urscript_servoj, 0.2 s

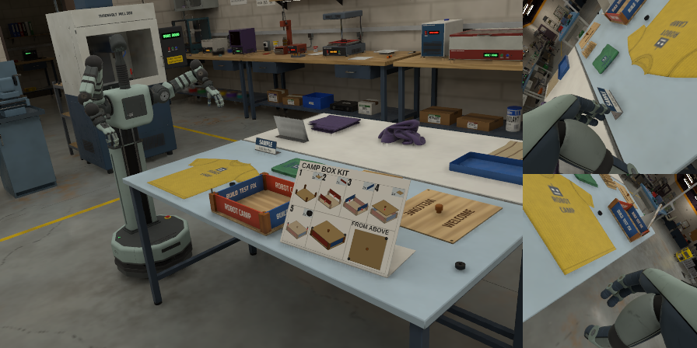R joints 154 -1 -39 122 -40 -3 -27, 463 -318 1010, 0 0 -100, 99 17 0, 36, tips 12 15 105, 20 64 105, 5 63 106, -8 34 55. L joints 166 76 44 123 80 -2 -45, 423 367 1061, -1 0 -100, -100 -5 1, 81, tips 13 10 103, 18 -89 104, 3 -89 105, -11 -90 102. Torso joints 707. Base. Camera 2724 -1248 1613, -72 60 -34, 67 74 -10
servoj([2.6893, -0.0166, -0.6767, 2.1376, -0.6934, -0.0496, -0.4656]) # right
rq_move(141) # right
set_thumb([0.012, 0.015, 0.105]) # right
set_index([0.020, 0.064, 0.105]) # right
set_middle([0.005, 0.063, 0.106]) # right
set_ring([-0.008, 0.034, 0.055]) # right
servoj([2.8970, 1.3306, 0.7695, 2.1441, 1.4047, -0.0361, -0.7768]) # left
rq_move(0) # left
set_thumb([0.013, 0.010, 0.103]) # left
set_index([0.018, -0.089, 0.104]) # left
set_middle([0.003, -0.089, 0.105]) # left
set_ring([-0.011, -0.090, 0.102]) # left
set_torso([0.707])
set_base([0.000, 0.000, 0.0000])

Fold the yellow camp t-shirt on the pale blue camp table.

rq_move(82) # right
set_thumb([0.012, 0.002, 0.106]) # right
set_index([0.019, 0.078, 0.106]) # right
set_middle([0.004, 0.074, 0.106]) # right
set_ring([-0.009, 0.036, 0.074]) # right
set_base([0.000, 0.000, -0.0002])
